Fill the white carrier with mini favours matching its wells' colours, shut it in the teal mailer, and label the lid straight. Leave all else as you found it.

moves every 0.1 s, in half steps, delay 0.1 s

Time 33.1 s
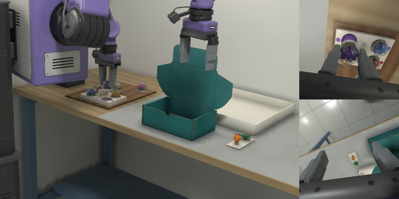C519 R542584580500600500438500578094e469487578 L468637698500600500420500560039e434508680

L500548500
L499554498
L500550500
L500540500
L500528500
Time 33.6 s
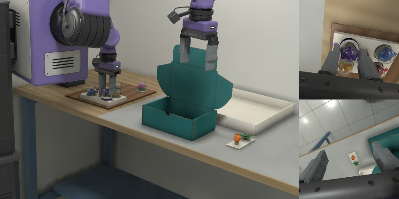C519 R542584580500600500438500578094e469487578 L468646698500600500420499560039e439515683

L500516500
L499506498500500500510
L500502500500500500508
hold
L500500500
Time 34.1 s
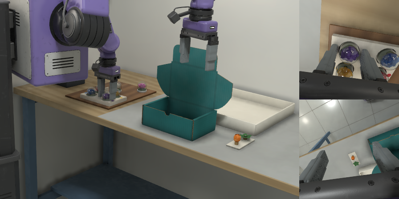C519 R542584580500600500438500578094e469487578 L468649698500600500420500560047e440517683

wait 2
L500490500
L500476500
L495454504
L488438508500500500496
L476428521
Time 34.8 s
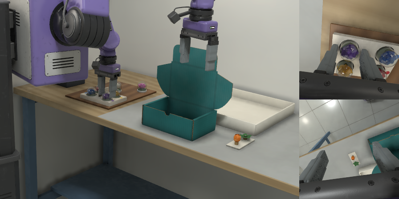C519 R542584580500600500438500578094e469487578 L468645699500600500420500560047e437512682

L462430532500500500496
L459446535
L465466533498500501496
L479484520
L491494510500500500496
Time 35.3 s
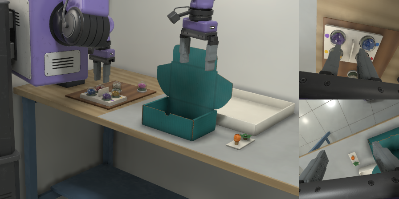C519 R542584580500600500438500578094e469487578 L461633705500600500420500560036e427504684

hold
L500500500500500500496
hold
L498500501500500500496
hold
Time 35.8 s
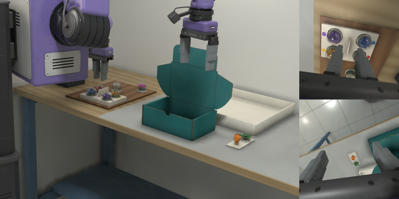C519 R542584580500600500438500578094e469487578 L460633705500600500420500560024e426504684

L501502502500500500494
L506510506
L511524513
L516540522
L519556525
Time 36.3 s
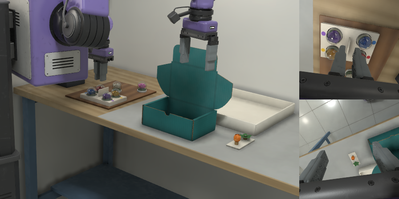C519 R542584580500600500438500578094e469487578 L461635707500600500420500560018e428507686

L515562520
L508562512
L503552503502500499500
L500540500
L500524500
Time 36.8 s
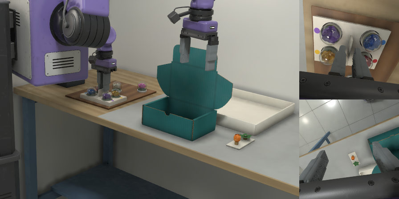C519 R542584580500600500438500578094e469487578 L464647710500600500420500560018e434517690

L500512500
hold
L500500500500500500492
hold
L500500500500500500496
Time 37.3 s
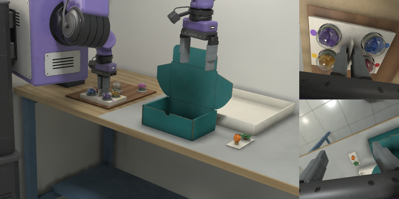C519 R542584580500600500438500578094e469487578 L464649710500600500420500560010e435518690

L500500500
L500500500500500500497
hold
hold
L500490500
L500478500
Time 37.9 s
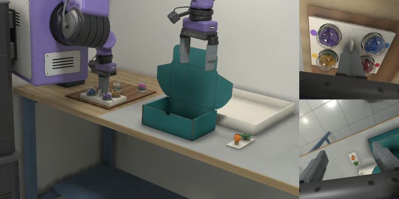C519 R542584580500600500438500578094e469487578 L464649710500600500420500560003e435518690

L500456500
L500438500
L499422498
L499416498
L499416498
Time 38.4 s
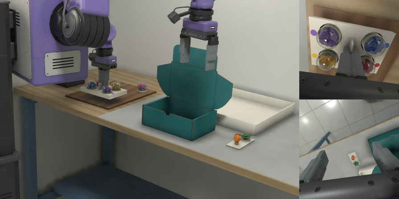C519 R542584580500600500438500578094e469487578 L464638710500600501420500560003e429508687

L500422500
L500438500
L500454500
hold
L500488500
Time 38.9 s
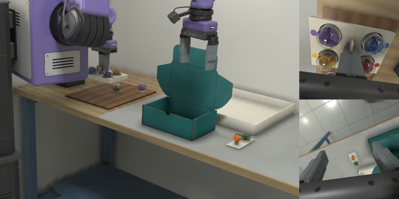C519 R542584580500600500438500578094e469487578 L464625710500600500420500560003e423501682

hold
hold
hold
R501500504500496500460 L505500490
R506502511500490500460 L514500478
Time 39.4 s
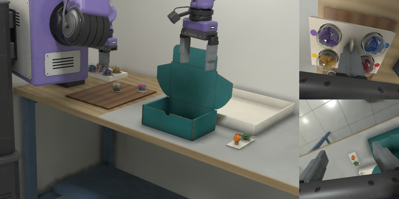C519 R542584580500600500438500578094e469487578 L464624710500600500420500560003e423500682

R514506521502482499460 L527500457
R521508529503472501465 L542500437e527498469
R528512537504464501500 L560500418e539500459
R532512544504458501500 L574500407e545506453
R534514550504454499500 L584500405500502500500
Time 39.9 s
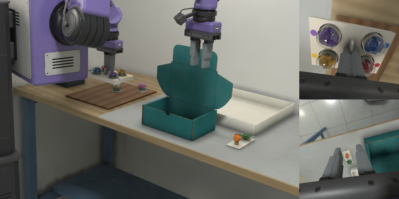C519 R546586586499600502423498564030e475487578 L473624697500600501420499560003e430500675

R535514551504454499500 L588500406
R533514552506452500500 L593498408
R532512550506454500500 L593500408
R532512550506454500500 L595500408e544530468
R534512550504454499500 L595500408497502499500e538536487
